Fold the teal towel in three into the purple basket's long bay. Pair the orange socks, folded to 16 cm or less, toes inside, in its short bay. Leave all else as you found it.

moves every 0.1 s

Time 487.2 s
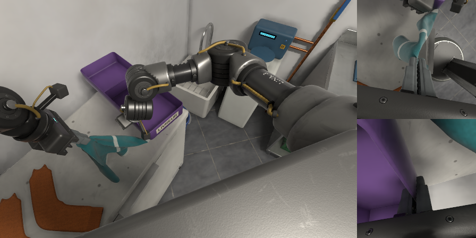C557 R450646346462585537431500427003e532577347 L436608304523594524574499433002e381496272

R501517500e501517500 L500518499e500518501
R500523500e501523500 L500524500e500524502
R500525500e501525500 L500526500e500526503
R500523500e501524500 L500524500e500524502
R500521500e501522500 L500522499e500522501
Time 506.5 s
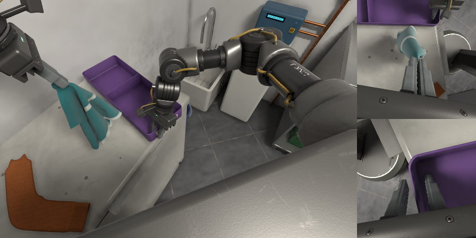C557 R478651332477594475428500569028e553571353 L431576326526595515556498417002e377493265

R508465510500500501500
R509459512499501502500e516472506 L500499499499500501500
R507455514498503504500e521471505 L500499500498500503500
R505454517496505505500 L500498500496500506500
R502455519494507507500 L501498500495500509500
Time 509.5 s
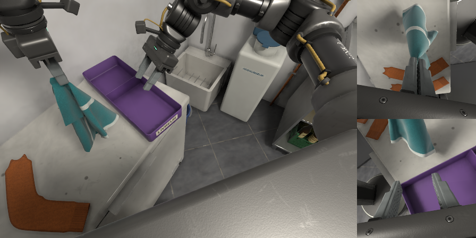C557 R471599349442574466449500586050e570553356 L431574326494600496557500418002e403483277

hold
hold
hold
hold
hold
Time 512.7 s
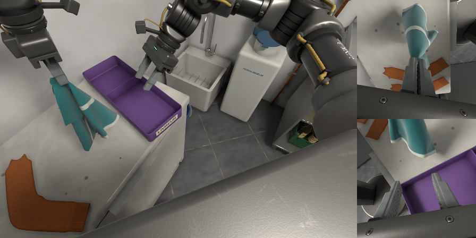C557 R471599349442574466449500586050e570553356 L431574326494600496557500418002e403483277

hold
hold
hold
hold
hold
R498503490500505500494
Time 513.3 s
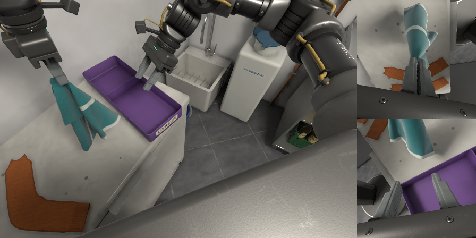C557 R471599349442574466449500586050e570553356 L431574326494600496557500418002e403483277

R495507479501510501500
R492510469501515502500e511518497
R491511465501518503500e507518497
R488512462500519503500
R485513462499519504500
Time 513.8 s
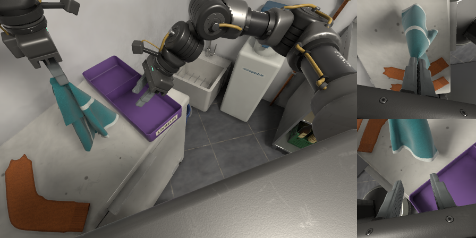C557 R467604336434573482472497596044e573561354 L431574326494600496557500418002e403483277

R480513464499519505500
R477513466499519506500
R474512468499518507500
R474512469498517508500
R477510474498514507500
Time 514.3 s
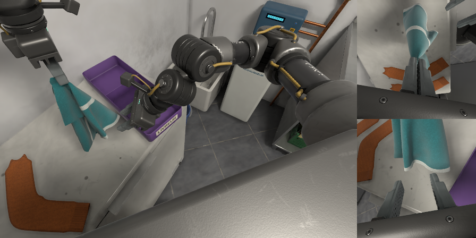C557 R456610319424565503503499600044e559572353 L431574326494600496557500418002e403483277

R482507481499511506500
R490504489
hold
hold
R501500500500500500500
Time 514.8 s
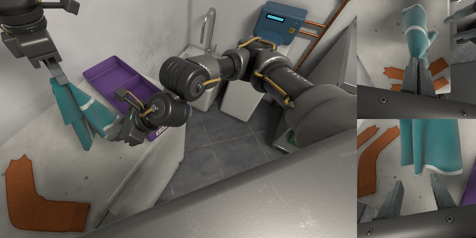C557 R451612314422561510513500599044e551577351 L431574326494600496557500418002e403483277

hold
hold
hold
hold
hold
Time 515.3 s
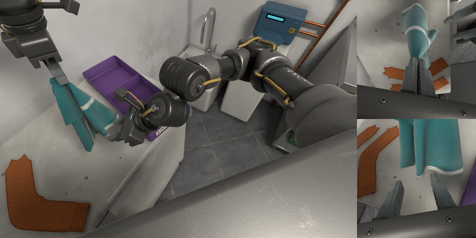C557 R451612314422561510513500599044e551577351 L431574326494600496557500418002e403483277

hold
hold
hold
hold
hold
hold
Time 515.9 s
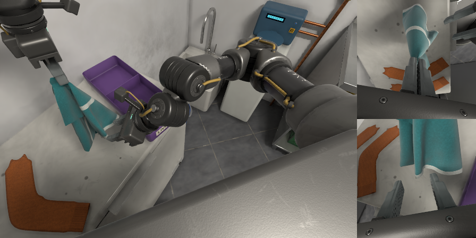C557 R451612314422561510513500599044e551577351 L431574326494600496557500418002e403483277

hold
hold
hold
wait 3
R493503501500506500492
R487507501500511500500
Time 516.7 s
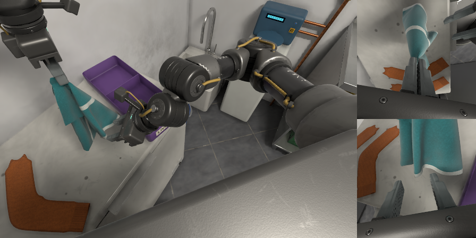C557 R451612314422561512515500599043e549577351 L431574326494600496557500418002e403483277

R482509501500513500500
R482509502500513500500
R483510503500509500500e472496495
R485512504500505500500e486506494
R487512506e499513495
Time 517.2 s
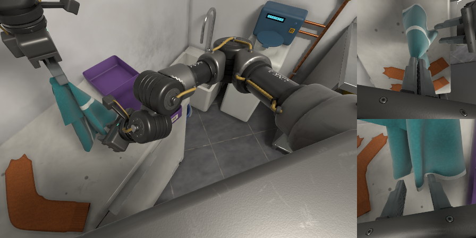C557 R442617315425562525532500595036e535576349 L431574326494600496557500418002e404483277

R489510505e502516494
R493506503e503511496
Re502506498
hold
hold
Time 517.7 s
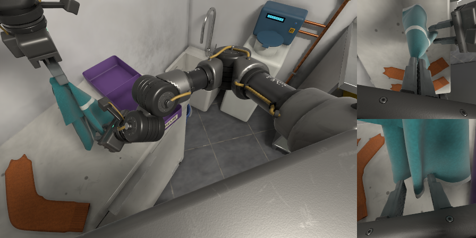C557 R439620316425562525532500595036e535581347 L431574326494600496557500418002e403483277

hold
hold
hold
hold
hold
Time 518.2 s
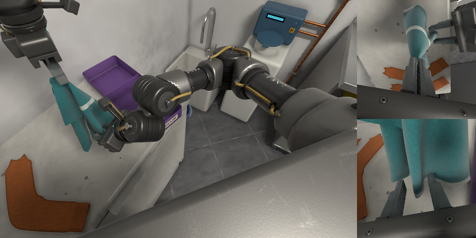C557 R439620316425561525532500595036e535581347 L431574326494600496557500418002e403483277

hold
hold
hold
hold
hold
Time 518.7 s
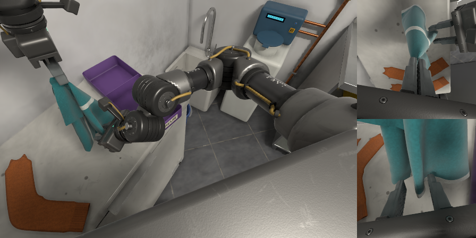C557 R439620316425561525532500595036e535581347 L431574326494600496557500418002e403483277

hold
hold
hold
hold
hold
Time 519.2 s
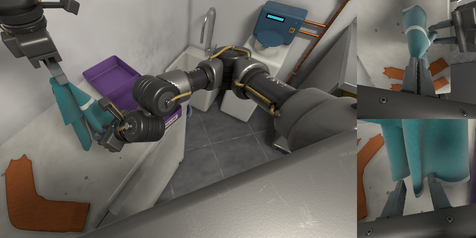C557 R439620316425561525532500595036e535581347 L431574326494600496557500418002e403483277

hold
hold
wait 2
R500500500500500500496
hold
R500500500500500500496
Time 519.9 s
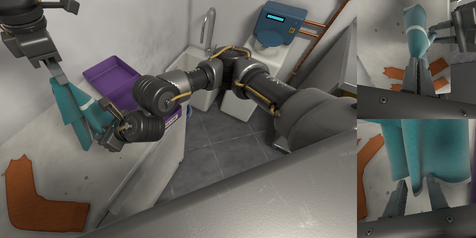C557 R439620316425561525532500595032e535581347 L431574326494600496557500418002e403483277

hold
R500500500500500500496
hold
R500500500500500500496
hold
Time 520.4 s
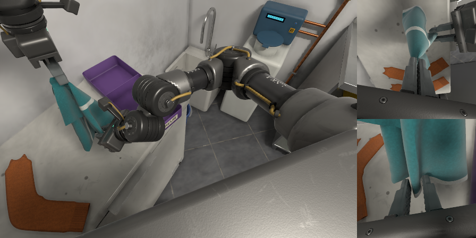C557 R439620317425561525532500595020e535581347 L431574326494600496557500418002e403483277

R500500500500500500496
hold
R500499500500500500496
hold
R500499499501500500497
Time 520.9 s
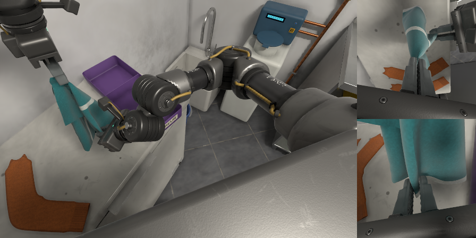C557 R439620317425561525532500595007e535581347 L431574326494600496557500418002e403483277

hold
R500500500500500500497
hold
hold
hold
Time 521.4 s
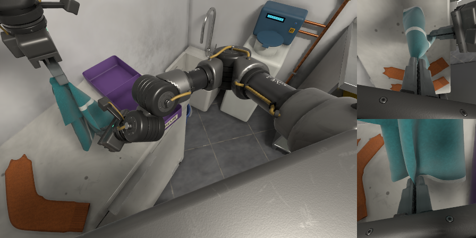C557 R439620317425561525532500595003e535581347 L431574326494600496557500418002e403483277

R500500499500500500497
hold
hold
R500500500500500500505
hold
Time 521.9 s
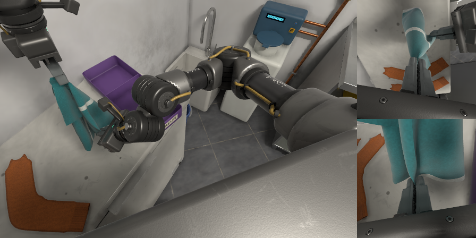C557 R439620316425561525532500595003e535581347 L431574326494600496557500418002e403483277

R504497499499501498500 L499499502500504499500
R508492497497501495500 L498497505501509499500
R513486496494502492500e476451506 L497496509501514498500
R517482495492503489500e475434507 L496495511502518498500
R520479496492505486500e475420505 L496494513502520498500
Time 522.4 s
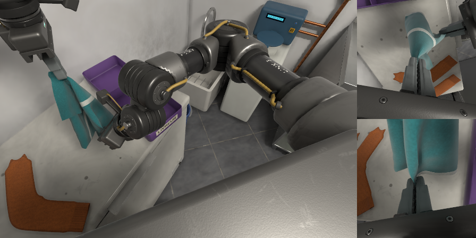C557 R444614315433571522535504594003e528565349 L430572330496600498539500408002e403483277

R521476497492505485500e482415500 L496493514503521498500e504495498
R520474498492505486500e491417496 L496494514502521498500e504498498
R520473498491505486500e499422492 L496495514502521498500e499505500
R517470499491505486500e504433490 L496494515503521499500e496505502
R516470500492505486500e506444489 L496496514503520499500
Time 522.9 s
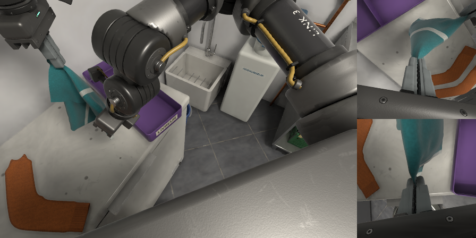C557 R453601314453587516544507589003e524528347 L428570337499600503505503400002e403483277

R514470502492505486500e508448487 L496497514503521499500e498504503
R513469503492505486500e508454486 L496497514503521499500e496506504
R511468504493505486500 L496499514503521500500
R510467505493505486500 L496499514504521500500
R508467507494506486500e500467483 L496500515504521500500e498505504
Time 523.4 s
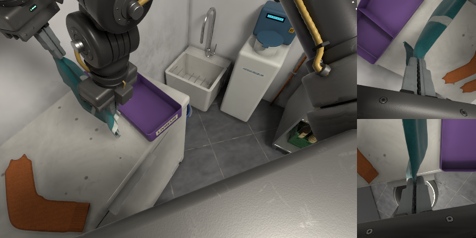C557 R459586316475596508553506585003e527508341 L426569344502600508470508405002e403485279

R507468508494506486500e498464479 L496499514504520500500e495507505
R505467510494506486500e494465476 L496500515504520500500
R504467512494506486500e492466473 L496500516504521500500
R506473520496506488500e494474477 L502502525505519500500e505511512
R511482530497506491500e499482484 L509504535506515500500e512516520
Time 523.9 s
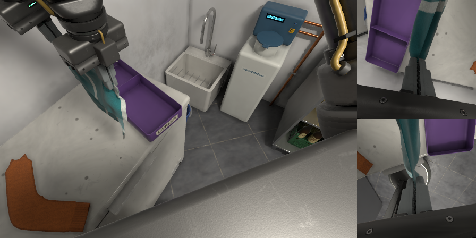C557 R462571323497600501562501578003e526492330 L426569353506599513440514421002e403488282

R514497537498506495500e505491494 L515509543507511500500
R516509540499505498500e509499504 L518514546506507500500
R514516534500504500500e509506510 L516517539506504500500
R511516524501503500500e507510511 L512515529505502500500
R506512513e504508508 L506510516
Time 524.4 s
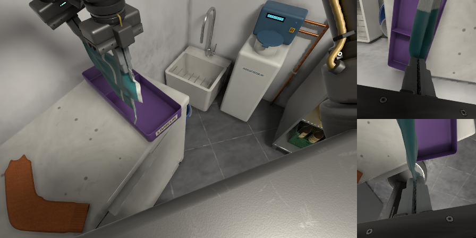C557 R467575337500600500567500574003e528491330 L432575370508598519433520428002e411498292

R502506504 L501504506502501499500
hold
R500501498500500500500
R501501499
hold
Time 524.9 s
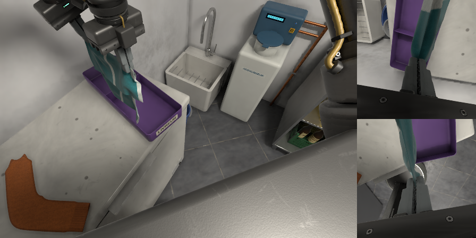C557 R468576339500600500568500573003e529492332 L433576372510597521432522430002e412499294

hold
hold
hold
hold
hold
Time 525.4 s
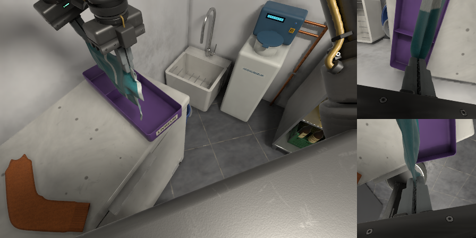C557 R468576340500600500568500573003e529492332 L433576372510597521432522430002e412499294

hold
hold
hold
hold
hold
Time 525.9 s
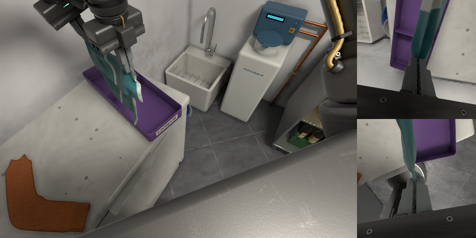C557 R468576340500600500568500573003e529492332 L433576372510597521432522430002e412499294

hold
hold
hold
hold
hold
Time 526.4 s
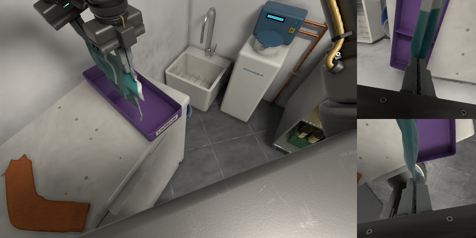C557 R468576340500600500568500573003e529492332 L433576372510597521432522430002e412499294

hold
hold
hold
hold
hold
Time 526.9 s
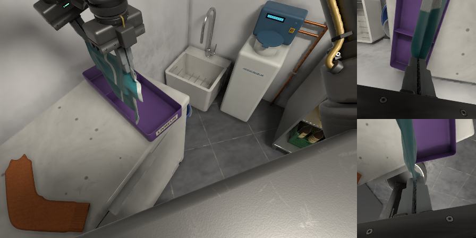C557 R468576340500600500568500573003e529492332 L433576372510597521432522430002e412499294

hold
hold
hold
hold
hold
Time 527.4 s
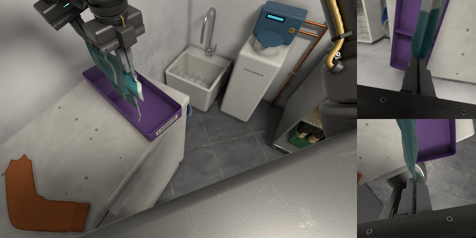C557 R468576340500600500568500573003e529492332 L433576372510597521432522430002e412499294

hold
hold
hold
hold
hold
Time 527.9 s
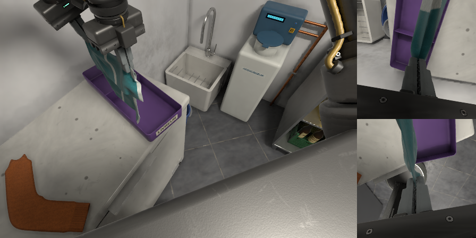C557 R468576340500600500568500573003e529492332 L433576372510597521432522430002e412499294

hold
hold
hold
hold
hold
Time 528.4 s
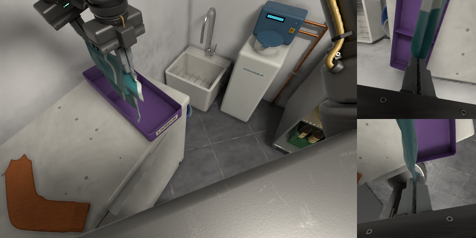C557 R468576340500600500568500573003e529492332 L433576372510597521432522430002e412499294

hold
hold
hold
R505510502500501500500 L501508498
R509521505 L502519498500500501500
R511533507499501500500 L503531499
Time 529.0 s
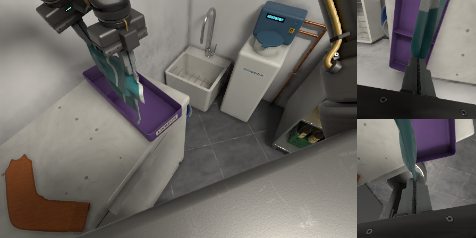C557 R469579341500600500569500573003e530494334 L433579372509597521432522430002e411501295

R510540508499501500500 L504538502
R510543509e503524516 L507541506501500500500
R511542510 L510541510502500500500
R515538513 L514537514503500500500
R519536516 L519533519504500499500
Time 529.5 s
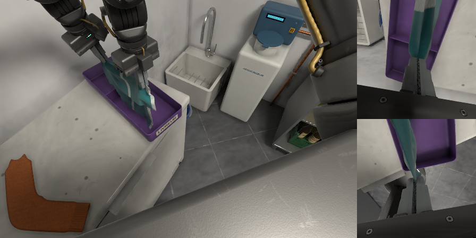C557 R474598345500600499569500572003e533505342 L438598375509597522432522430002e412512301

R521534519 L522531523504500499500e515534516
R521533520 L523531524504500499500
R520532520 L522531523504499499500
R520532519 L521530523505500498500
R520532518 L522530523505500498500
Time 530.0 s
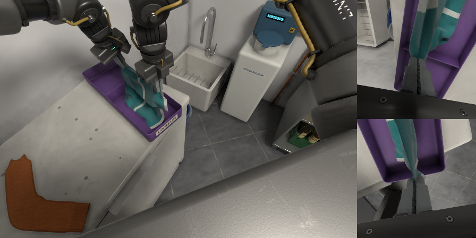C557 R484613355500600499569501572003e539516348 L448613386512595528433528431002e422529308

R520532518e511519509 L522530523505500498500
R519533518e510522509 L521532521
R516535514e510530510 L517533518
R504536502e501533508 L505534505500500501500
R491536489e489530504 L491533492496500502500
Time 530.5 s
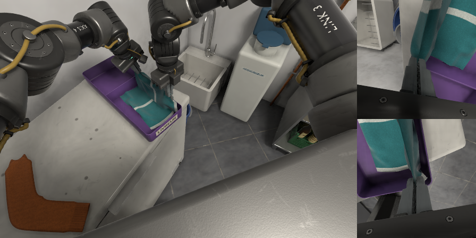C557 R490629362500600499569501572003e542528352 L456629394513594531433531432002e436547311

R480533479e481527500 L479531481494500503500e495521500
R476530474 L475529476492500504500e495520499
R476529473 L475529474491500504500
R477530474 L478529475491500505500
R478531474 L478528477491500505500
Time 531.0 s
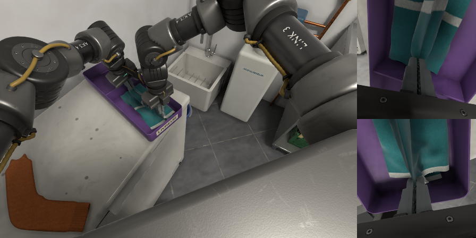C557 R481644352500600499569500572003e532540352 L446644384508598519432519429002e433555311

R478530474 L478527477491500504500
R480526477 L480524479493500503500
R484519482 L484518483494500503500
R491511488 L490511490
R497505494
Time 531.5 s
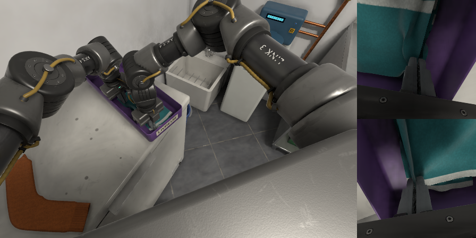C557 R472655343500600499569500572003e522550349 L438655376503600507431507428002e433561310

hold
hold
hold
hold
R500500500500500500519 L500500500500500500520
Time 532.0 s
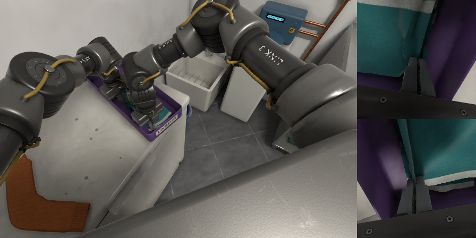C557 R472655343500600499569500572003e522550348 L438655375503600507431507428002e432561310

hold
R500500500
hold
L500500500
hold
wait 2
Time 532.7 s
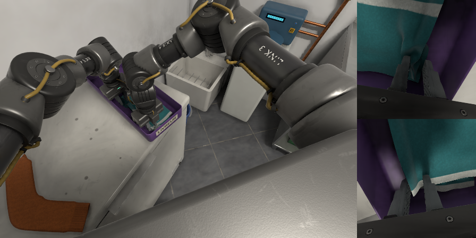C557 R472655343500600499569500572022e522550348 L438655375503600507431507428022e432562310

hold
R500488500e499488500 L500488500e501500500
R500474500 L500474500e491480502
R500458500 L500458499
R501450500 L498450497
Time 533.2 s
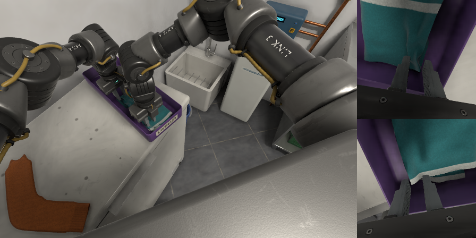C557 R472647343500600499569501572022e523543348 L438646375502600507431507428022e429555311

R505448502501499501500 L493448493500496500500
R510452506501497502500 L484452488499491499500
R516469511501496503500e528474505 L473469480498486499500
R518487515502495504500e531487507 L467488474498483499500
R517499519502494505500e529496507 L467500468498481499500
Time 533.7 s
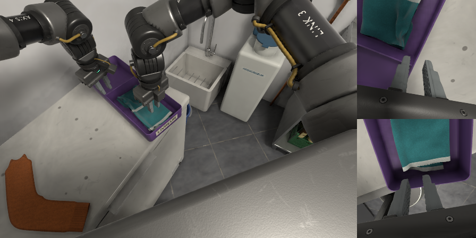C557 R478628348494600502565502576022e534529351 L427628367502600507447506415022e411539307

R512502523502493506500 L471502465498480499500
R507503528503494506500 L477502461498480499500e452497479
R502502530503494505500 L483502457498480499500e457494478
R496502532503494505500 L489503454498480499500
R490502533503494505500 L494503453498481499500
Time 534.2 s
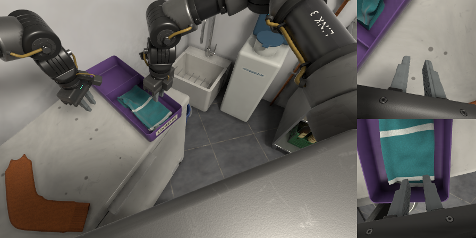C557 R479629362485599505556504583022e543530353 L418629347501600505478505403022e388537297

R484502533504494506500 L500503454498481499500
R479502533504494506500 L505503455498480500500
R473502532504494506500e485507498 L511503456498480500500e485501489
R469502529504494506500 L516503458498480499500e492497493
R463502525504494505500 L520503461498480499500e496500497
